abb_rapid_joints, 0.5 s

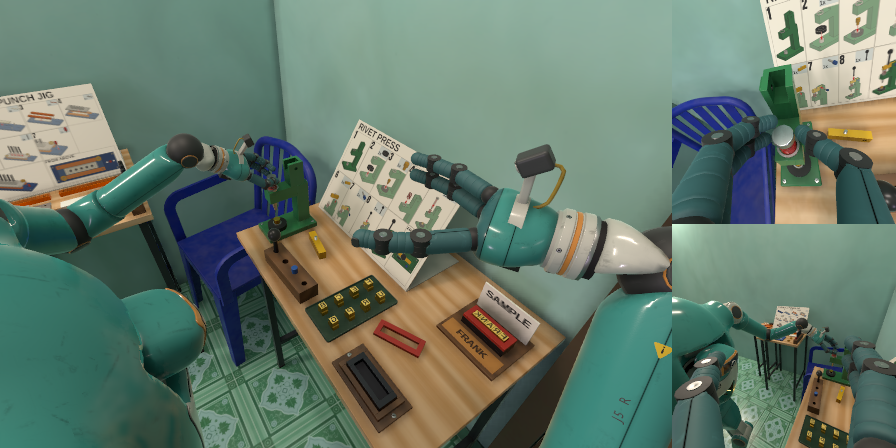R joints 52 38 12 100 -52 92 -128, 400 -148 453, -22 97 -7, 97 23 3, 126, tips 0 -75 146, 12 74 147, -12 74 147. L joints 25 48 1 115 36 -68 93, 573 353 196, 82 -7 -58, -26 -93 -26, 22, tips 0 21 146, 12 -15 146, -12 -21 147. Torso joints 469. Base. Camera 130 -312 670, 56 54 -63, 70 -72 0
T_ROB_R: MoveAbsJ [52.3,38.4,12.1,100.4,-51.8,92.3,-128.3], vmax, fine, tool0;
T_ROB_R: g_MoveTo 126.1;
T_ROB_R: Set_thumb [0.0,-74.9,145.6];
T_ROB_R: Set_index [11.5,73.6,146.7];
T_ROB_R: Set_middle [-11.5,73.6,146.7];
T_ROB_L: MoveAbsJ [25.5,48.2,1.2,114.8,35.5,-67.6,93.3], vmax, fine, tool0;
T_ROB_L: g_MoveTo 21.8;
T_ROB_L: Set_thumb [0.0,20.7,145.8];
T_ROB_L: Set_index [11.5,-14.9,145.7];
T_ROB_L: Set_middle [-11.5,-21.4,147.1];
Set_torso [468.8];
Set_base [0.0,0.0,0.0];

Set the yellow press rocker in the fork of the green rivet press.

T_ROB_R: MoveAbsJ [52.1,38.3,12.0,100.2,-51.8,92.4,-128.4], vmax, fine, tool0;
T_ROB_L: MoveAbsJ [22.9,51.7,4.8,121.5,38.8,-71.6,96.0], vmax, fine, tool0;
T_ROB_L: g_MoveTo 38.1;
T_ROB_L: Set_thumb [0.0,27.8,145.8];
T_ROB_L: Set_index [11.5,-26.2,146.6];
T_ROB_L: Set_middle [-11.5,-27.4,147.1];
Set_base [0.2,0.2,0.0];
